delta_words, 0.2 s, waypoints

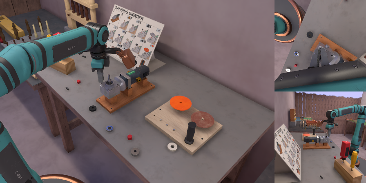R -164 663 913, 0 100 0, 5 0 100, 8. Base. Camera 810, 0 63 78, 100 0 0

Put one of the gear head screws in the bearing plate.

R down 7 away 1 close 8 B500500500
